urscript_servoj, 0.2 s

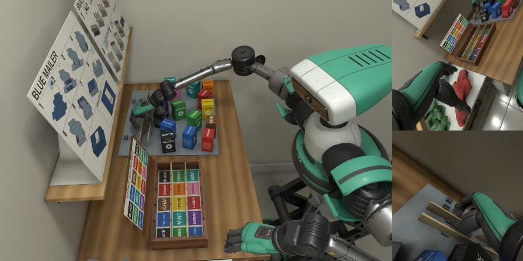R joints 107 65 -109 80 70 -37 37, 659 -428 54, 12 -1 -99, 98 -14 12, 15, tips 15 32 124, 24 62 125, 6 62 125, -10 40 66, -22 39 59. L joints 97 102 -59 130 115 -73 -9, 375 299 247, 0 -1 -100, -77 64 -1, 96, tips 15 12 123, 21 -106 124, 4 -106 125, -13 -107 122, -28 -104 102. Torso joints 191. Base. Camera 571 683 1026, -10 -73 -68, -99 14 -1
servoj([1.8630, 1.1380, -1.9108, 1.3985, 1.2217, -0.6453, 0.6405]) # right
rq_move(216) # right
set_thumb([0.015, 0.032, 0.124]) # right
set_index([0.024, 0.062, 0.125]) # right
set_middle([0.006, 0.062, 0.125]) # right
set_ring([-0.010, 0.040, 0.066]) # right
set_little([-0.022, 0.039, 0.059]) # right
servoj([1.6928, 1.7869, -1.0331, 2.2636, 2.0010, -1.2735, -0.1576]) # left
rq_move(0) # left
set_thumb([0.015, 0.012, 0.123]) # left
set_index([0.021, -0.106, 0.124]) # left
set_middle([0.004, -0.106, 0.125]) # left
set_ring([-0.013, -0.107, 0.122]) # left
set_little([-0.028, -0.104, 0.102]) # left
set_torso([0.191])
set_base([0.000, 0.000, 0.0000])

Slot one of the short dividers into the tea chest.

servoj([1.8558, 1.1386, -1.9113, 1.4001, 1.2133, -0.6389, 0.6488]) # right
set_thumb([0.015, 0.032, 0.123]) # right
set_index([0.023, 0.062, 0.125]) # right
set_middle([0.006, 0.061, 0.125]) # right
set_little([-0.021, 0.039, 0.059]) # right
